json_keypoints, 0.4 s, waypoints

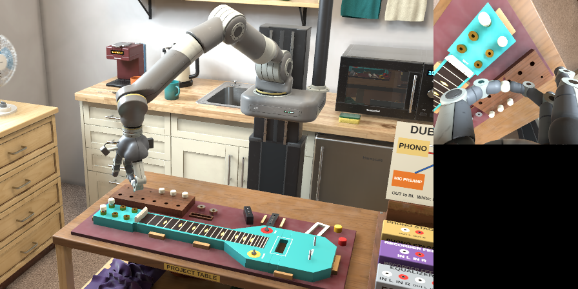R 637 -292 101, -5 -4 -100, -69 -72 6, 12, tips 0 -20 156, 30 105 172, 0 15 159, -30 103 173. Base. Camera 1970 448 809, -88 -31 -35, -34 94 2
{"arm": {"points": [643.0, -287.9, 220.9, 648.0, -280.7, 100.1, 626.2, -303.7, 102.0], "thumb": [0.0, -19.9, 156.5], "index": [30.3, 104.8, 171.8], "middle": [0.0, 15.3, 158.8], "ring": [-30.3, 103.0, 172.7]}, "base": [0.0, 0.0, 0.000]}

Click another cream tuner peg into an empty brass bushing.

{"arm": {"points": [700.3, -295.7, 207.7, 702.0, -292.8, 87.3, 688.2, -307.1, 88.4], "thumb": [0.0, -1.6, 146.3], "index": [30.3, 101.9, 173.2], "middle": [0.0, -14.8, 138.7], "ring": [-30.3, 99.4, 174.9]}}
